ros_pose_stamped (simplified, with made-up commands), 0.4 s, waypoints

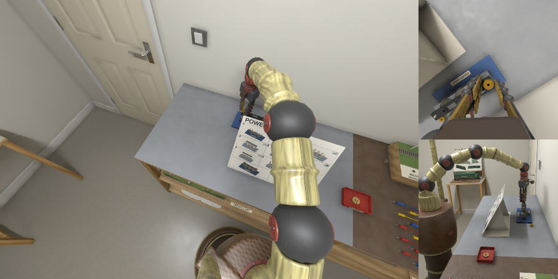R 618 523 113, 0 0 -100, 22 97 0, 33. Base. Camera 28 244 885, 36 33 -87, 68 -73 0
pose: {position: {x: 0.6182, y: 0.5233, z: 0.1132}, orientation: {x: -0.112, y: -0.994, z: 0.001, w: 0.002}}
gripper: {position: 0.0334}
base: {forward: 0.0000, left: 0.0000, turn_left: 0.000}

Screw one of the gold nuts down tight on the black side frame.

pose: {position: {x: 0.6185, y: 0.5235, z: 0.1133}, orientation: {x: 0.139, y: -0.990, z: 0.002, w: 0.002}}
gripper: {position: 0.0164}
